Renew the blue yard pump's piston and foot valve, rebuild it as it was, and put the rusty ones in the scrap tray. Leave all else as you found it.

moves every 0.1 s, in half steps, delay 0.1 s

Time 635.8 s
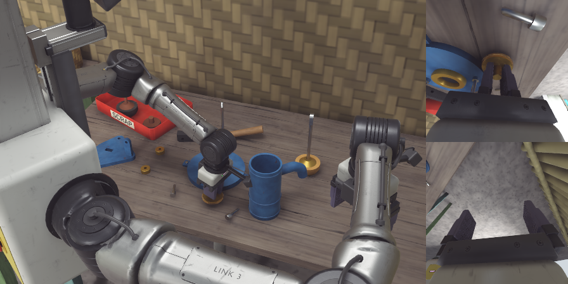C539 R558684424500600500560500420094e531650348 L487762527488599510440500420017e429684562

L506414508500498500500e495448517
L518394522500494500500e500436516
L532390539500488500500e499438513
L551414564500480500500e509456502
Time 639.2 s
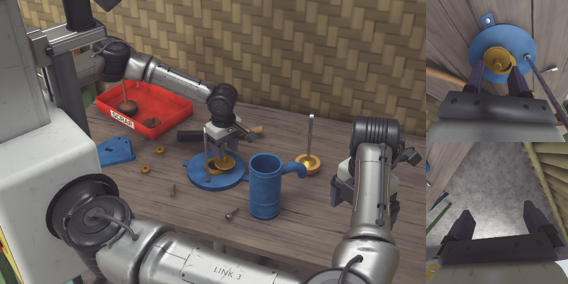C539 R558684424500600500560500420094e531650348 L496751557500600500421500439047e420677569

L501530499
L500520500
hold
hold
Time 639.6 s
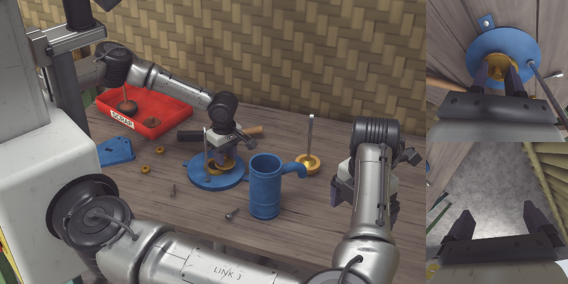C539 R558684424500600500560500420094e531650348 L496757556500600500421500439035e421680568

L500500500500500500474
hold
hold
hold
hold
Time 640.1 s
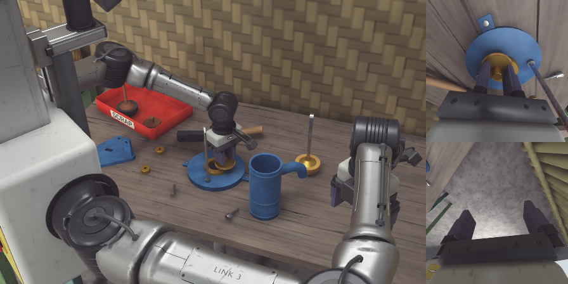C539 R558684424500600500560500420094e531650348 L496757556500600500421500439023e421680568

hold
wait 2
L500490500
L499482501500496500500
L492480503500476497500
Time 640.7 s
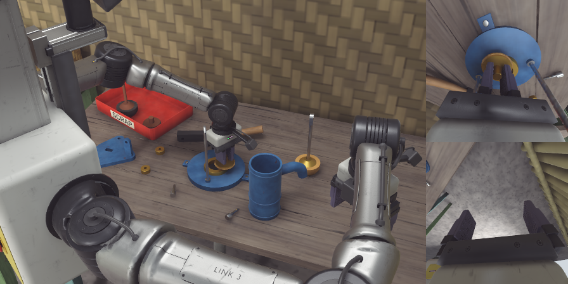C539 R558684424500600500560500420094e531650348 L496757556500600500421500439017e421680568

L481482507500456500500
L472492507500444500500e474490514
L475498504500444500500
L480502504500458500500
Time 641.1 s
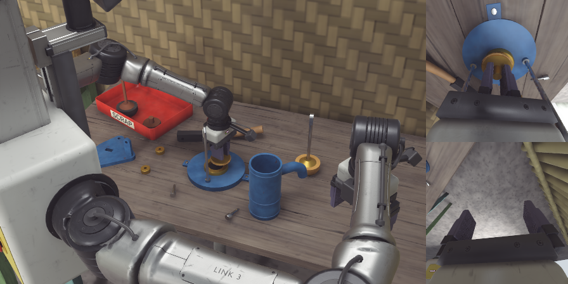C539 R558684424500600500560500420094e531650348 L492754557500600500442500419017e417678571

L487500502500474500500
L496498502500488500500
L500498503500496500500
hold
